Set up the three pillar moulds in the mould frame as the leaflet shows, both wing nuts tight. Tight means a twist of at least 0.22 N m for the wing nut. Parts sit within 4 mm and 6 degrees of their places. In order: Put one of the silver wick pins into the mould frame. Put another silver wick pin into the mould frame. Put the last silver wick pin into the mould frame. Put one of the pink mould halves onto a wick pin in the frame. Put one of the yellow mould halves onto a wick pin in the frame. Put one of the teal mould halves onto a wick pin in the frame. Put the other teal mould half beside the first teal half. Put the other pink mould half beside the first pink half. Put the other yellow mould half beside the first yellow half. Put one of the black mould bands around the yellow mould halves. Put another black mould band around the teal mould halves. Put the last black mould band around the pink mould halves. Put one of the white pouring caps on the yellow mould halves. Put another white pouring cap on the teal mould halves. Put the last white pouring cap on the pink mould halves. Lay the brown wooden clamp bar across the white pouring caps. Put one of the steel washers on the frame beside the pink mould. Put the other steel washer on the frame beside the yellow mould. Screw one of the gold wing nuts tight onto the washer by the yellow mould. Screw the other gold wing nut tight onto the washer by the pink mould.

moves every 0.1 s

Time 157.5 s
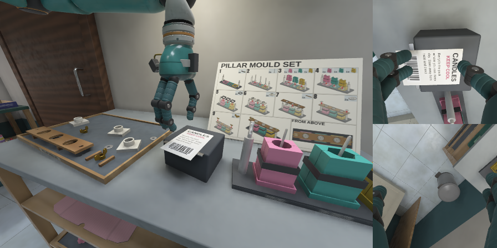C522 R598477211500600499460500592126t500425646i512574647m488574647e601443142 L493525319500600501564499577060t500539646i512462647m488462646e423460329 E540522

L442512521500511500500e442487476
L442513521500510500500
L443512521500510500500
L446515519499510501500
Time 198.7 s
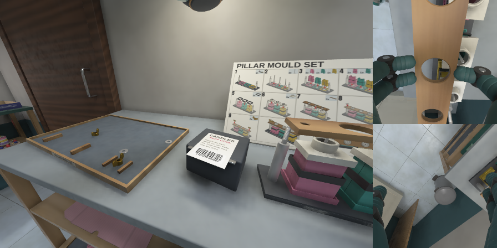C522 R598477211500600499460501592126t500425646i512574647m488574647e601443142 L575518277500600500535500594044t500531629i512470631m488470631e505468302 E540522

L503501507499500500500
L505502515498500500500
L506503518498500500500
L506503518
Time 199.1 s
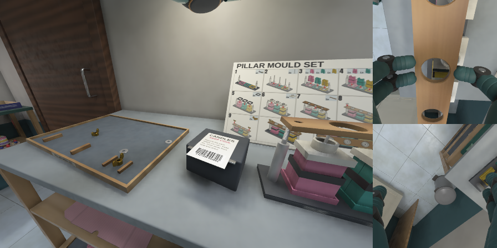C522 R598477211500600499460501592126t500425646i512574647m488574647e601443142 L577519282500600498535502594044t500531629i512470631m488470631e505468302 E540522

L505503514
L503503510
hold
hold
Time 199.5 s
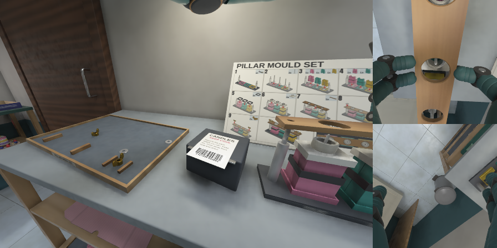C522 R598477211500600499460501592126t500425646i512574647m488574647e601443142 L578520286500600498535502594044t500531629i512470631m488470631e505469302 E540522

hold
L500500500
L501501500
L501502500
L500504500
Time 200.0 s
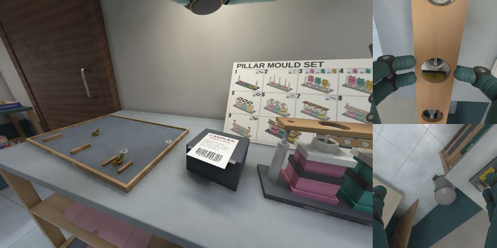C522 R598477211500600499460501592126t500425646i512574647m488574647e601443142 L579521286500600498535502594044t500531629i512470631m488470631e505469302 E540522

L499504500
L500504500
L500504500
L500505500
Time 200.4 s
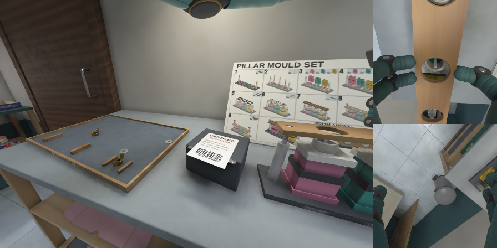C522 R598477211500600499460501592126t500425646i512574647m488574647e601443142 L578523286500600498535502594044t500531629i512470631m488470631e505470302 E540522

hold
hold
hold
L500506500
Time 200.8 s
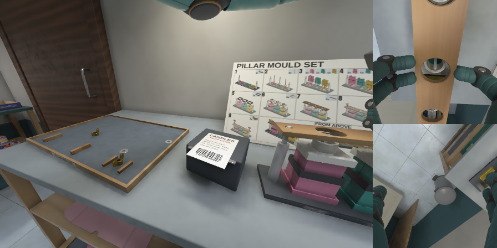C522 R598477211500600499460501592126t500425646i512574647m488574647e601443142 L579524286500600498535502594044t500531629i512470631m488470631e505470302 E540522

L500513500
L500516500
L500514500
L500509500
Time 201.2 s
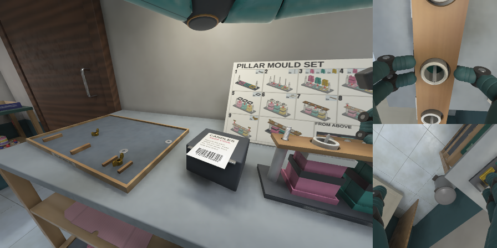C522 R598477211500600499460501592126t500425646i512574647m488574647e601443142 L578530286500600498535502594044t500531629i512470631m488470631e505473302 E540522

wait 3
Lt500497500i500503500m500503500
L500500500t500500501i500501500m500501500
Lt500502500i500498500m500498500
Lt500503501i500497501m500497501
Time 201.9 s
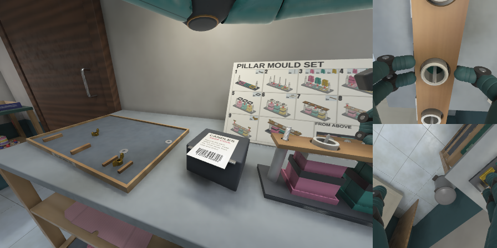C522 R598477211500600499460501592126t500425646i512574647m488574647e601443142 L579530286500600498535502594045t500532629i512470631m488469631e505474302 E540522

Lt500503502i500496503m500496503
Lt500503503i500496504m500496504
L500500500t500504503
L499498500i500499501m500499501
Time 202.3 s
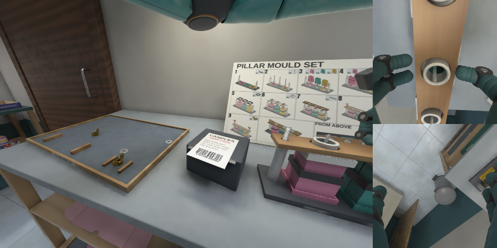C522 R598477211500600499460501592126t500425646i512574647m488574647e601443142 L579530286500600498535502594052t500534630i512465634m488465635e505474302 E540522

L498489501499501501500t500504502
L495478502
L484472505500503500500t500500501
L471474509500506500500
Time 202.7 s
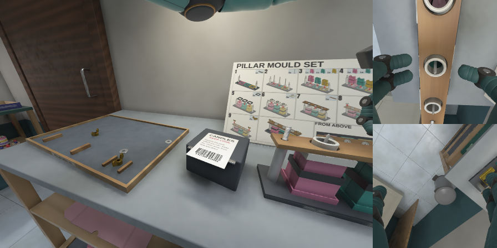C522 R598477211500600499460501592126t500425646i512574647m488574647e601443142 L575522287500600498537502593056t500537633i512465634m488465635e502469305 E540522

L456482514500510500500
L445492517500512500500
L439501519500513500500
L439506519499513500500
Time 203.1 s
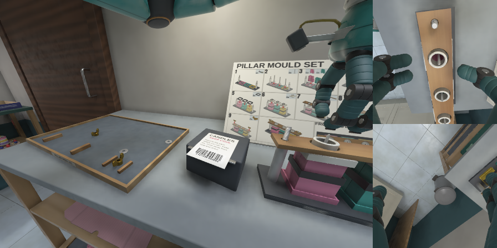C522 R598477211500600499460501592126t500425646i512574647m488574647e601443142 L553517295501600499552501585055t500536633i512465634m488465635e483468321 E540522

L439511518499513501500
L439513518500513501500
L440515518500513501500
L441516518500513501500
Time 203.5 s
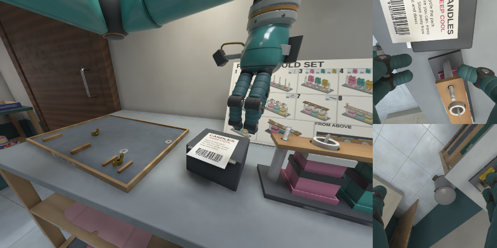C522 R598477211500600499460500592126t500425646i512574647m488574647e601443142 L526522303500600499568501573055t500536633i512465634m488465635e456471331 E540522

L441517518500513500500
L441517518500512500500
L441518518500512501500
L441518518500513501500
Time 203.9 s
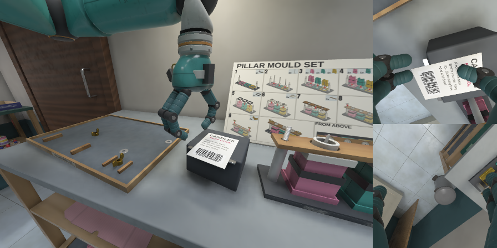C522 R598477211500600499460500592126t500425646i512574647m488574647e601443142 L500530312500600499581501559055t500536633i512465634m488465635e428471331 E540522

L441518518500513500500
L442518517500512500500
L442518517500512500500
L442517518500513500500
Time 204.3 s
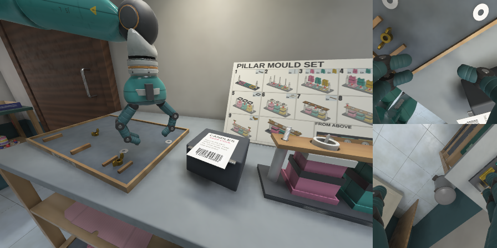C522 R598477211500600499460500592126t500425646i512574647m488574647e601443142 L474538320500600499591501542055t500536633i512465634m488465635e402463321 E540522

L447517517501512500500
L454516514501510501500
L469513509500506501500
L484510505500503500500
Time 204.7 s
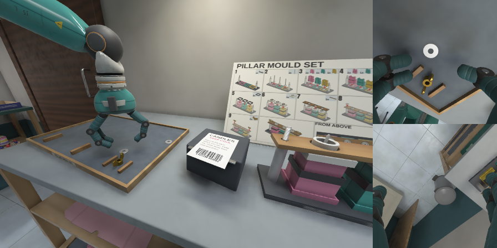C522 R598477211500600499460501592126t500425646i512574647m488574647e601443142 L455545326499600499596501529055t500536633i512465634m488465635e390454311 E540522

L494506502
hold
L500500500
hold
L500501500t500497498i500505496m500504496
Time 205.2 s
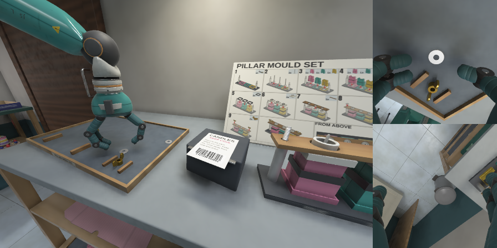C522 R598477211500600499460501592126t500425646i512574647m488574647e601443142 L453547327500600499596501528055t500536633i512465634m488465635e390453310 E540522

L501507501t500488496i500512496m500512496
L501513502500501500500i500512497m500512497
L500515502t500491498i500509499m500510499
L499514501501500500500
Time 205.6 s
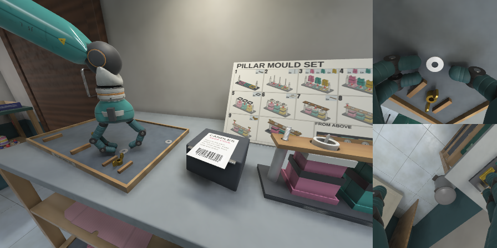C522 R598477211500600499460501592126t500425646i512574647m488574647e601443142 L453552327500600499596501527031t500525629i512477631m488477631e391456312 E540522

L500509500t500497500
hold
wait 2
Lt500498500i500504500m500504500
Lt500497500i500505500m500505500
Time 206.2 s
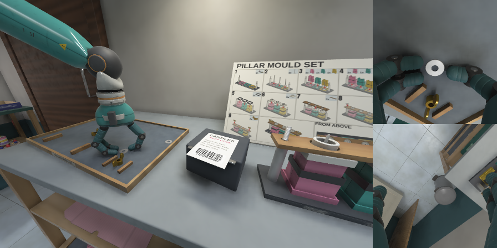C522 R598477211500600499460501592126t500425646i512574647m488574647e601443142 L453553327500600500596500527025t500522630i512480631m488480631e391457313 E540522

Lt500497500i500505500m500505500
Lt500496500i500505500m500505500
Li500505500m500505500
Lt500496500i500505500m500505500
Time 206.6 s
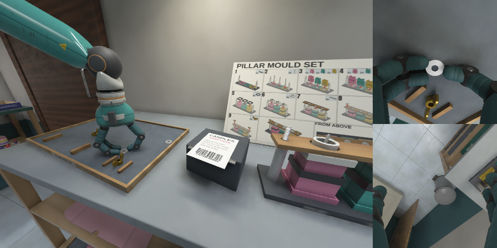C522 R598477211500600499460501592126t500425646i512574647m488574647e601443142 L454553328500600500596500527016t500518630i512485631m488486631e391457313 E540522

Lt500496500i500505500m500505500
Lt500499499i500501499m500501499
Lt500497497i500502498m500502498
hold
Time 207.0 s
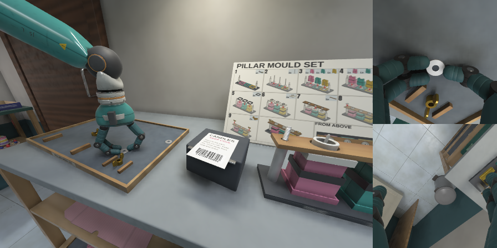C522 R598477211500600499460501592126t500425646i512574647m488574647e601443142 L454553328500600500596500527015t500518630i512486631m488486631e391457313 E540522

L500501500t500495497i500504498m500504498
L500501500
L500502500
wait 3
L500501500
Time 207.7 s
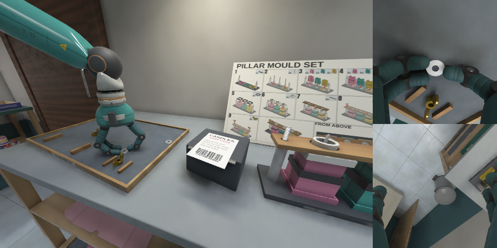C522 R598477211500600499460501592126t500425646i512574647m488574647e601443142 L454554328500600500596500527015t500518630i512486631m488486631e391458313 E540522

hold
hold
L500496500
L500492499499500499500
L501489499
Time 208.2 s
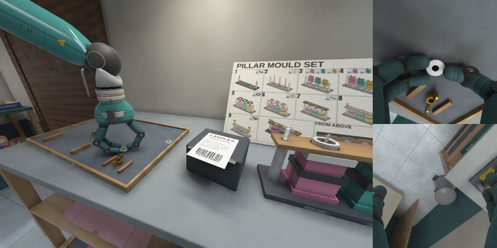C522 R598477211500600499460501592126t500425646i512574647m488574647e601443142 L454551327500600499596500527015t500518630i512486631m488486631e390456312 E540522

L504486498500499500500
L513479496500498500500
L524473493500496500500
L538471488500495500500
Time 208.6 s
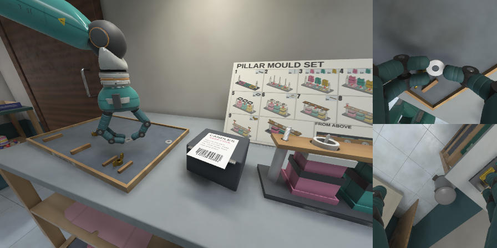C522 R598477211500600499460501592126t500425646i512574647m488574647e601443142 L461541325501600500595499531015t500518630i512486631m488486631e392455313 E540522

L548471485499494500500
L553473484499494500500
L555476483500493501500
L556479482500493501500e556521528
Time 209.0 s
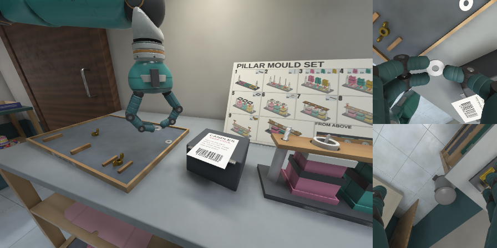C522 R598477211500600499460501592126t500425646i512574647m488574647e601443142 L485530317500600500591500541015t500518630i512486631m488487631e407466324 E540522

L557481482499493500500e560515523
L557482482499493500500e563511518
L557484481500493500500
L557484482500493499500
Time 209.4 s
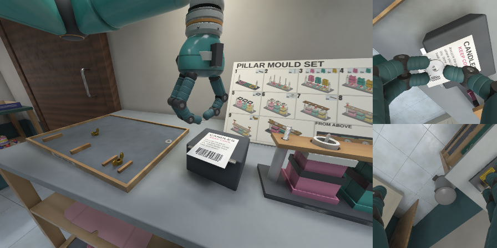C522 R598477211500600499460501592126t500425646i512574647m488574647e601443142 L510521308500600499587500550015t500518630i512486631m488487631e435471332 E540522

L558485482500493499500
L558486482500493500500
L557488481500493500500
L553491483500493500500
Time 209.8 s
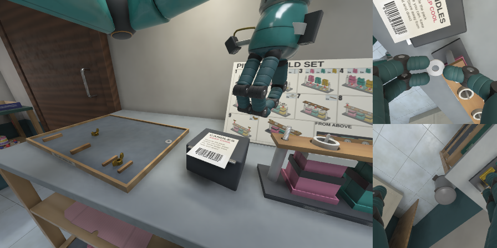C522 R598477211500600499460501592126t500425646i512574647m488574647e601443142 L535516300500600499581501559015t500518630i512486631m488487631e464471329 E540522

L547496485501494499500
L532503490501496499500
L517508495500498499500
L507506498500499499500
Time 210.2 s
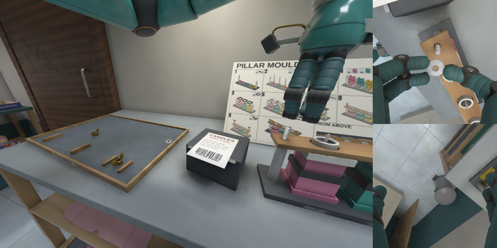C522 R598477211500600499460501592126t500425646i512574647m488574647e601443142 L547517296500600500577500564015t500518630i512486631m488487631e478471324 E540522

hold
hold
hold
L497503504
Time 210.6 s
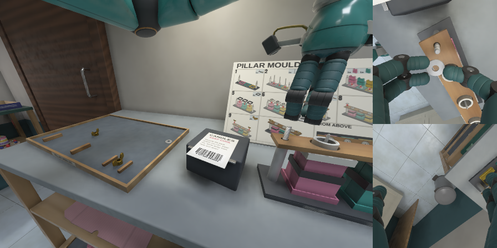C522 R598477211500600499460501592126t500425646i512574647m488574647e601443142 L547517296500600500577500564015t500518630i512486631m488487631e479471324 E540522

L494505508
L494506508
L496505506
L499505503
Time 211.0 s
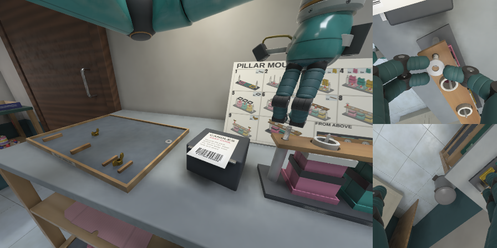C522 R598477211500600499460501592126t500425646i512574647m488574647e601443142 L545520299500600500577500564015t500518630i512486631m488487631e476472325 E540522

L500504501
L500505500
L500505500
hold
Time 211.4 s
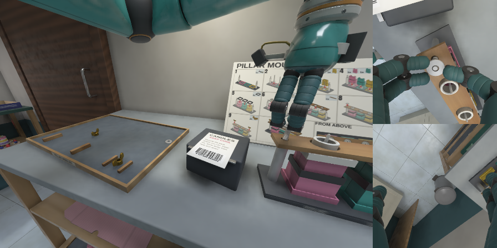C522 R598477211500600499460501592126t500425646i512574647m488574647e601443142 L545522299500600500577500564015t500518630i512486631m488487631e475473325 E540522

hold
hold
L499506500
L499512500
L500513500
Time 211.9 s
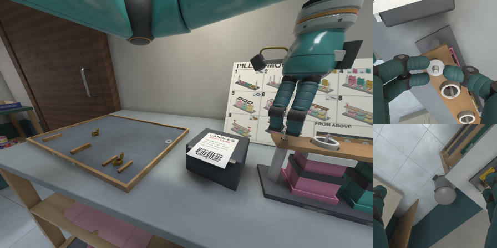C522 R598477211500600499460501592126t500425646i512574647m488574647e601443142 L545524299500600500577500564015t500518630i512486631m488487631e475475325 E540522

L500511500
L499507500
hold
hold
